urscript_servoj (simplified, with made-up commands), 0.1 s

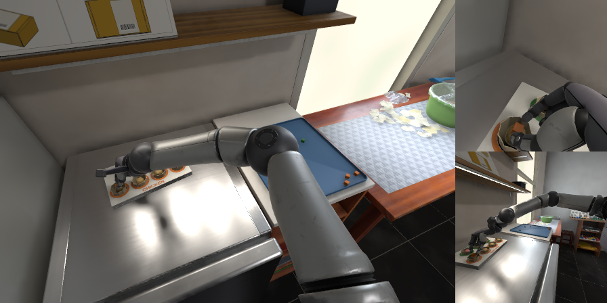R joints 100 15 63 77 -104 -28 84, 606 117 52, -4 50 -87, 100 8 0, 9, tips 13 23 104, 13 53 105, 5 37 59, -8 34 52. Torso joints 738. Base. Camera 127 -32 563, 65 -27 -71, -38 -92 0
servoj([1.7473, 0.2598, 1.1059, 1.3509, -1.8197, -0.4899, 1.4690])
rq_move(227)
set_thumb([0.013, 0.023, 0.104])
set_index([0.013, 0.053, 0.105])
set_middle([0.005, 0.037, 0.059])
set_ring([-0.008, 0.034, 0.052])
set_torso([0.738])
set_base([0.000, 0.000, 0.0000])

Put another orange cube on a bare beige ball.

servoj([1.8335, 0.3785, 1.0936, 1.4921, -1.8009, -0.5218, 1.4514])
rq_move(166)
set_thumb([0.013, 0.011, 0.104])
set_index([0.012, 0.067, 0.105])
set_middle([0.005, 0.037, 0.060])
set_ring([-0.008, 0.034, 0.055])
